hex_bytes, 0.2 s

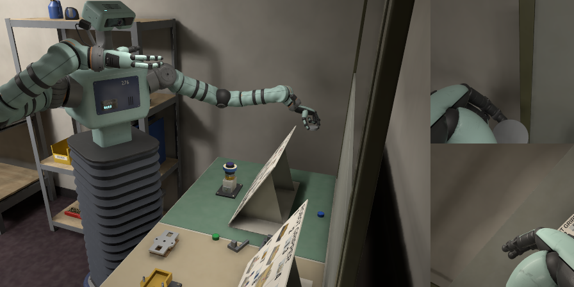R -180 128 941, 69 -5 72, 71 22 -67, 81, tips 13 -10 103, 18 89 104, 3 90 105. L 438 510 1437, 19 77 -61, -95 0 -30, 23, tips 13 -13 104, 13 -62 105, 5 -37 55. Base. Camera 1589, 0 38 92, 100 0 0

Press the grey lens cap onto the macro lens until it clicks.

8008008008008008000008008008008008008008008008008067FA805800800800E58800800800800800800800800800800800800
